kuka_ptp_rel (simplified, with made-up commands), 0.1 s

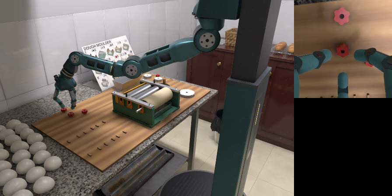R joints -29 60 44 15 -68 156, 631 330 83, 0 0 -100, -63 -78 0, 43, tips 0 -30 153, 25 15 152, -25 15 152. Torso joints 534. Base. Camera -318 969 644, 53 -72 -44, -81 -58 -1

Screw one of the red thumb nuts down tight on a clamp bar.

PTP_REL {A1 -0.01, A2 -0.04, A3 0.11, A4 -0.01, A5 -0.06, A6 0.02}
GRIP(43.3)
SET_torso({t1 -2.7})
